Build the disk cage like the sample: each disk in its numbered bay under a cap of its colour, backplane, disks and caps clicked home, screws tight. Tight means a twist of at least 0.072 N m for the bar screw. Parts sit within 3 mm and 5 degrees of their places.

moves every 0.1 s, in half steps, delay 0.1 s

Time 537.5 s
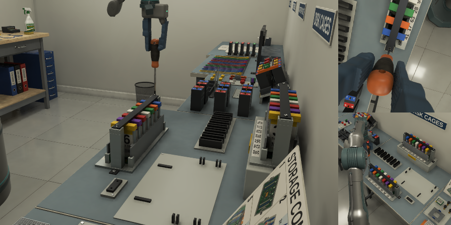C520 R486550541500600499407501537032e405469491

R502502514502608501500
R504502513503608499500
R505502512501606498500
R508502511501606498500
R511502508501608498500
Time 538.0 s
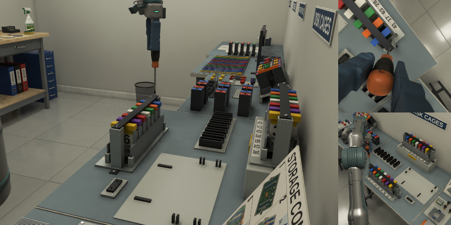C520 R488550544500600499482501598032e407472494

R513502505501608498500
R513502500501608498500
R513502498501606498500
R512502495501606498500
R511502492500608500500
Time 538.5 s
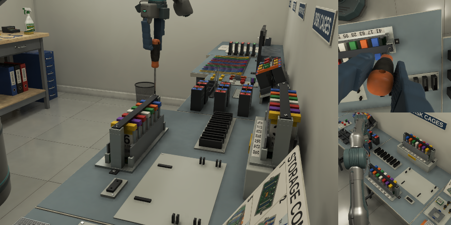C520 R492550545499600500574501567032e411476495

R510502489500608500500
R506502488498608499500
R504502484498608499500
R500502482498606499500
R498502483500602500500
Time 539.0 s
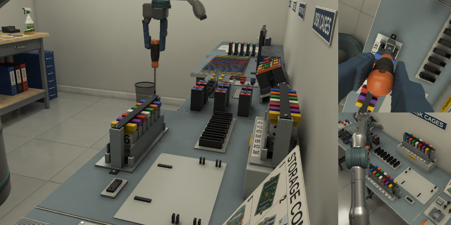C520 R495550542499600500596501473032e413478494

R496502487498584499500
R494500490498558499500
R496494498498512499500
R498488504500466500500
R497488510500426500500
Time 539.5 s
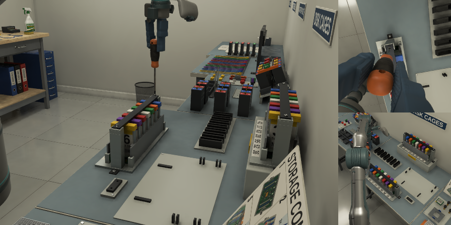C520 R495550540500600500574500433032e412476492

R495492513500404500500
R493496514501396498500
R490498515501394498500
R486496513501394498500
R485496510500394500500
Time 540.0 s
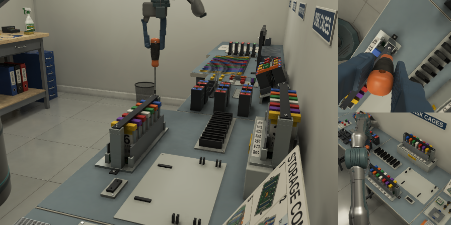C520 R494549544500600499598500518032e412477494

R483496507500394500500
R482496504502394501500
R479496501502394501500
R480496499500394500500
R481496497500394500500
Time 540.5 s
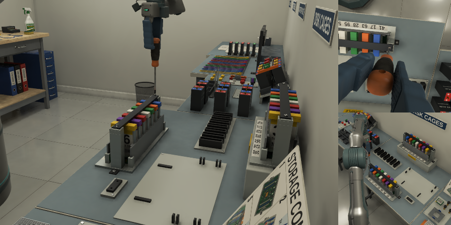C520 R490549545500600500538500593032e410475495

R481496492500394500500
R483496489500394500500
R485496485500394500500
R488498485500394500500
R492496485500394500500
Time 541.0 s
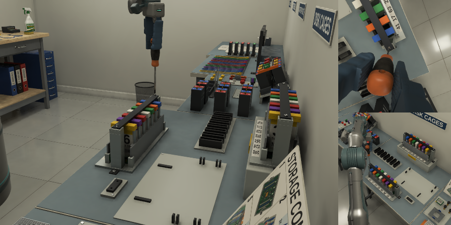C520 R487549543500600500442500581032e406470493

R495496484498394499500
R498498483498394499500
R502496483498392499500
R504496484498392499500
R507496486498394499500
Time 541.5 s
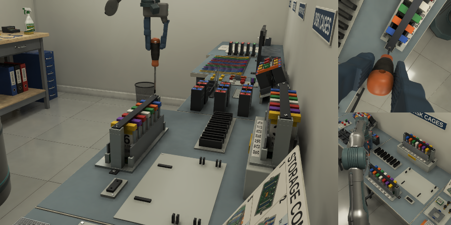C520 R487549539500600501400500493032e405468490

R508496489498398499500
R506496492498416499500
R505498496498440499500
R501498498500468500500
hold
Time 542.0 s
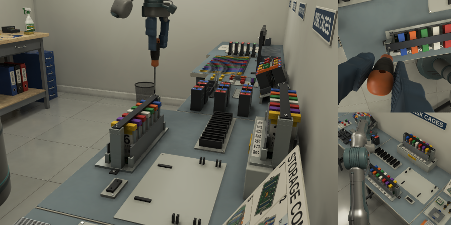C520 R489549537500600500432500426032e407470490

R496496498501498498500
hold
hold
R493502501500522500500
R491508504500548500500
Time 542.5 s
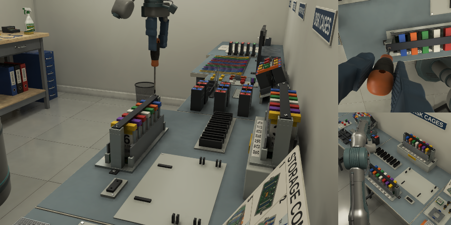C520 R490549537500600500433500426032e407469489

R487506507502574501500
R485500508502594501500
R485500510502604501500
R488500514502608501500
R492500516502608501500
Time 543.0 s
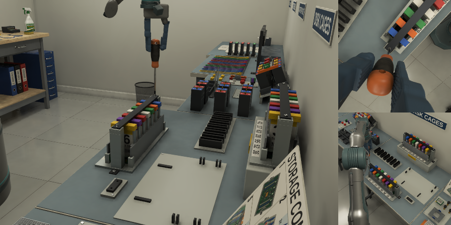C520 R487550539500600500400500498032e406469490

R494500515503606499500
R499500515503606499500
R502500514503606499500
R504500513503606499500
R507500513503606499500
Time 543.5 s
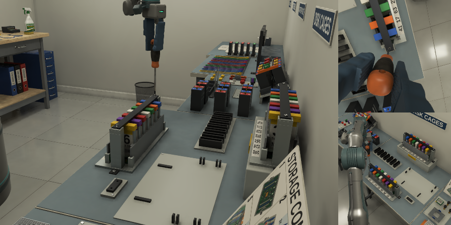C520 R487550543500600499445501584032e406471493

R511500510501606498500
R511500508501606498500
R512500504501608498500
R513500500501608498500
R513500496501606498500
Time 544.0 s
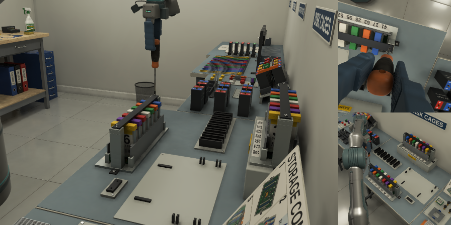C520 R491550546499600499542501591032e410475495

R512500495501606498500
R511500492498606499500
R510500489498606499500
R507500486500608500500
R502500483501608498500
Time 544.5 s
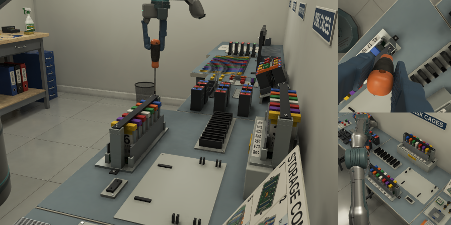C520 R494550544499600500599501513032e413478495

R500500482498606499500
R498502483497602501500
R496502487499584502500
R494500490500556500500
R495494497500510500500
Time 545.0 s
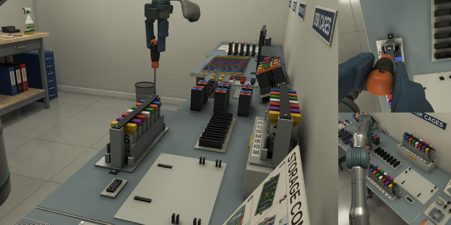C520 R495550540499600500572501431032e412476493

R497488505499464502500
R497486510500426500500
R495492513501404498500
R493494514501396498500
R491496513501396498500
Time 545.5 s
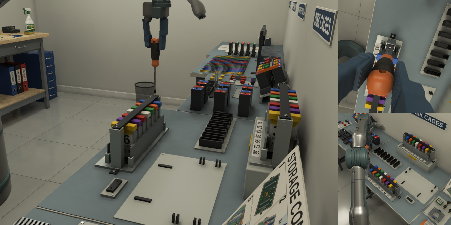C520 R495549542499600500598501478032e413477494

R489496512501396498500
R485496510500394500500
R483496507500394500500
R482498504500394500500
R479496501500394500500
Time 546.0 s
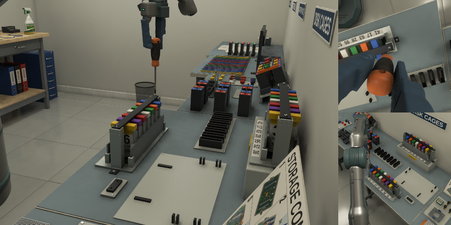C520 R492549545500600499571501570032e411476495

R478496500500394500500
R481496497502394501500
R481498492500394500500
R484496487500394500500
R484494487500394500500
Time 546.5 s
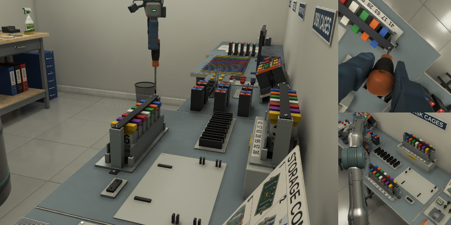C520 R488549545501600500478500598032e407472494

R490496485500394500500
R492498485500392500500
R495498484497392501500
R498496483498394499500
R500496482498394499500
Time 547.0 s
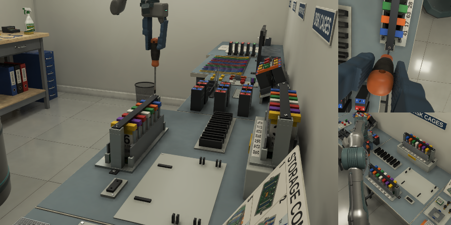C520 R486549541500600500406500533032e405469491

R502496483498394499500
R507496486498394499500
R510496489500398500500
R508498493500416500500
R505498496499440497500
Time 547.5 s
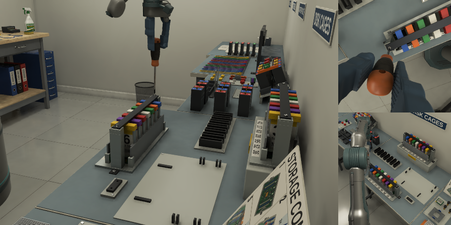C520 R489549537499600501419500441032e407469489

R499496497499468497500
R496494498500488500500
hold
R498498499
R498498499501502498500
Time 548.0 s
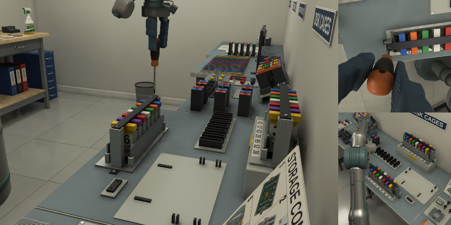C520 R490549537499600500434500425032e407470490

R496498500501510498500
R496498500500520500500
R493504501500534500500
R490510502500550500500
R487506504500572500500
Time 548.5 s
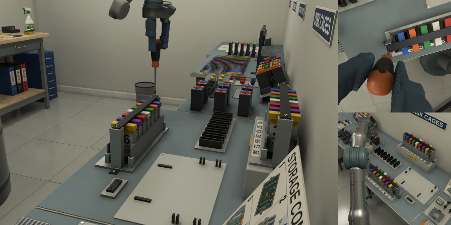C520 R489550537500600500420500440032e407470490

R486504509501592498500
R489504512500604500500
R490504515500606500500
R494504515501604498500
R497506514501604498500
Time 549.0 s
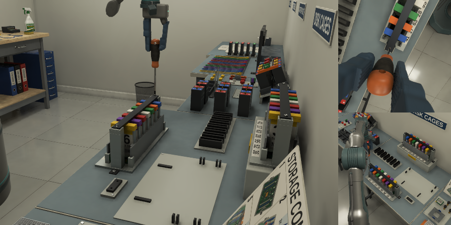C520 R486550540500600499403500525032e406469491

R500504513503606499500
R502504513501606498500
R504502513501604498500
R508502511500604500500
R509502509500606500500
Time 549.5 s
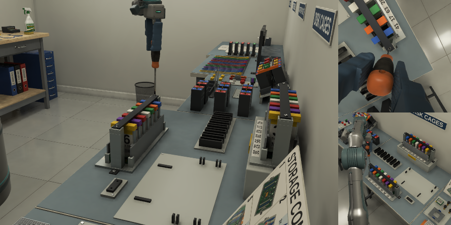C520 R488550544500600499468501595032e407472493

R511502506501606498500
R510502503499604497500
R512502499501604498500
R513502498500604500500
R512502495500606500500
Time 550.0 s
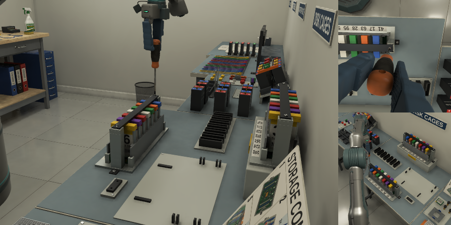C520 R492550545499600500562501579031e411476495

R511502492498606499500
R508502489499604497500
R505502487501604498500
R504502484500606500500
R501504485500606500500
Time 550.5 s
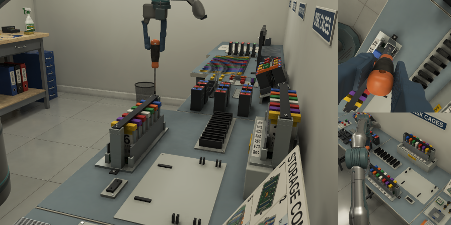C520 R495551543499600500600501491031e413478494

R498504486500600500500
R495502488500582500500
R496502491500556500500
R496496498500510500500
R497490505500464500500
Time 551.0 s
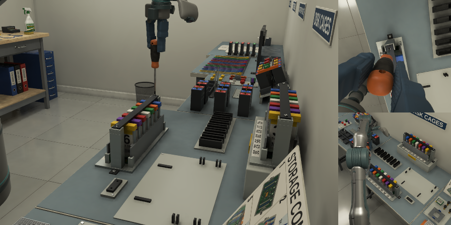C520 R495551540499600501569501428031e413476492

R497488510500428500500
R495492513501406498500
R493494514501396498500
R490496515501394498500
R486496513501394498500
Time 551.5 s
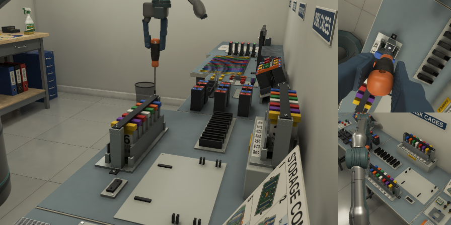C520 R495549543499600500600501498031e413478494

R485496510500394500500
R483494507500394500500
R482498504502394501500
R479496501502394501500
R479496498500394500500
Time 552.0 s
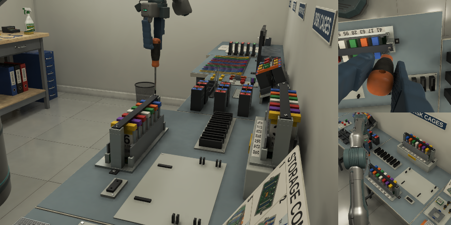C520 R491550545499600499555501583031e411476495

R479496496500394500500
R481498492500394500500
R486498488500394500500
R487496486500394500500
R488496485500394500500
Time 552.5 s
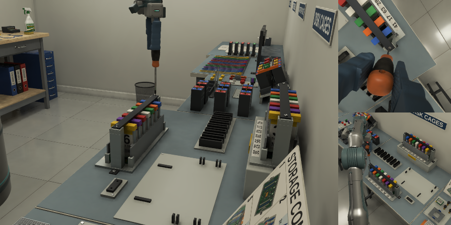C520 R487550544500600500459500591031e407471493

R490496484500392500500
R495496484498392499500
R498498483498394499500
R502496483498394499500
R504496484498394499500
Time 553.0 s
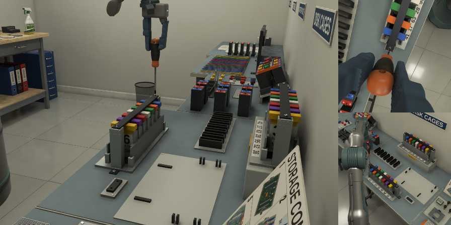C520 R487550540501600500401501514031e405469491

R507496486498394499500
R508496489498398499500
R508496493500416500500
R505496496500440500500
R501498498499468497500
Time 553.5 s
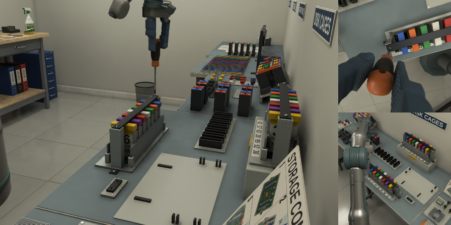C520 R490549537500600501427500432031e407469489

R498498499499488497500
hold
hold
R494496499502510501500
R489496499502522501500
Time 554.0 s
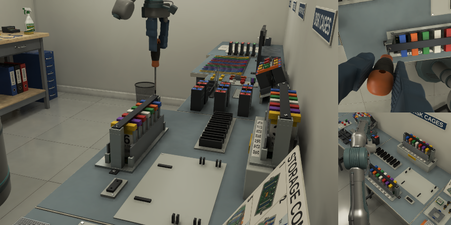C520 R490550537501600500433501425031e407469489

R488502501500534500500
R489508503500548500500
R489506508502572501500
R486502509502594501500
R487500511502604501500
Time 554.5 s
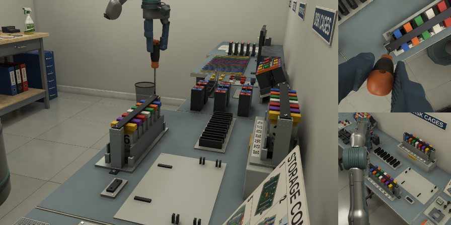C520 R488551538501600500406501466031e406469490

R491500513502606501500
R494500515502604501500
R497500514502604501500
R500500513503604499500
R502500514503606499500
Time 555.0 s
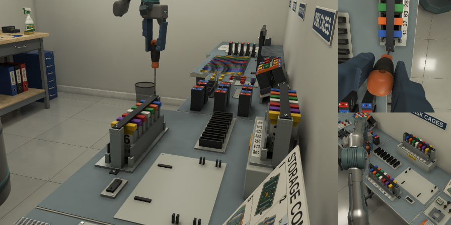C520 R486551542500600500420500560031e406470492

R504500513501606498500
R508500511501604498500
R510500507501604498500
R511500506501606498500
R512500502501606498500
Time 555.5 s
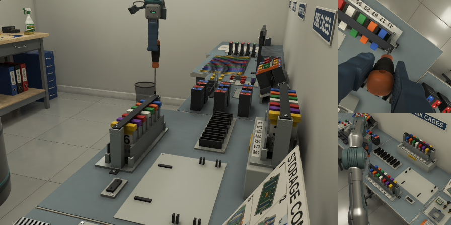C520 R489551545500600500507500600031e408473494

R513502500499604497500
R513502496498604499500
R513502493498604499500
R510500489498606499500
R508500489498606499500
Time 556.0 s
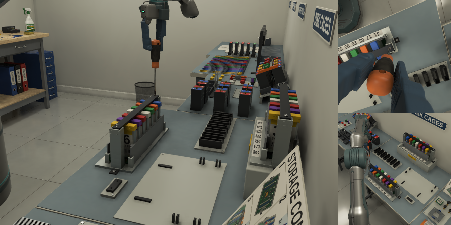C520 R493551545499600500587501548031e412477495

R506500485498604499500
R504502484498604499500
R500502482498606499500
R498502483498602499500
R496502487497582501500
